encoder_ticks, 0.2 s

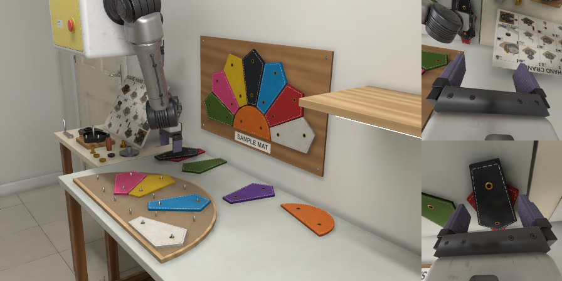R joints 15 -9 -56 72 7 -87 58, 337 113 55, 1 0 -100, 4 100 0, 94. L joints 60 63 -71 137 75 -94 72, 346 254 378, 0 0 -100, 0 100 0, 94. Torso joints 567. Base. Camera -551 -1387 639, 56 77 -31, 81 -59 0
2218,1950,1408,2862,2132,1059,2709,94,2732,2763,1238,3611,2902,977,2865,94,567,0,0,2048

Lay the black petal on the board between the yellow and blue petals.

2219,1948,1409,2847,2134,1073,2706,94,2732,2763,1238,3611,2902,977,2865,94,567,0,0,2048
